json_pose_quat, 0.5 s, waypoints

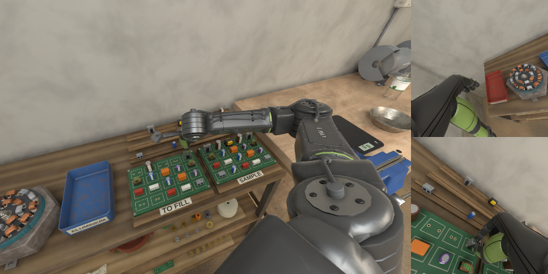R 475 -307 43, -3 -2 -100, 92 -40 -2, 0, tips 15 35 124, 17 55 126, 6 45 62, -10 43 56, -22 42 51. L 462 371 329, 0 0 -100, -100 0 0, 96, tips 15 12 123, 21 -106 124, 4 -106 125, -13 -107 122, -28 -104 102. Base. Head -42 43. Camera 85 -54 546, 54 -48 -69, -66 -75 0
{"right": {"position": [0.475, -0.307, 0.043], "rotation": [0.000, -0.837, -0.548, 0.016], "gripper": 0.000, "thumb": [0.015, 0.035, 0.124], "index": [0.017, 0.055, 0.126], "middle": [0.006, 0.045, 0.062], "ring": [-0.010, 0.043, 0.056], "little": [-0.022, 0.042, 0.051]}, "left": {"position": [0.462, 0.371, 0.329], "rotation": [0.001, 0.707, -0.707, 0.000], "gripper": 0.096, "thumb": [0.015, 0.012, 0.123], "index": [0.021, -0.106, 0.124], "middle": [0.004, -0.106, 0.125], "ring": [-0.013, -0.107, 0.122], "little": [-0.028, -0.104, 0.102]}, "base": [0.000, 0.000, 0.000], "head": [-0.725, 0.756]}

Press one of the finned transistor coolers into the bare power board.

{"right": {"position": [0.474, -0.307, 0.048], "rotation": [0.004, -0.832, -0.555, 0.015], "gripper": 0.028, "thumb": [0.015, 0.018, 0.124], "index": [0.015, 0.079, 0.124], "middle": [0.006, 0.043, 0.069], "ring": [-0.010, 0.042, 0.060], "little": [-0.022, 0.041, 0.054]}}
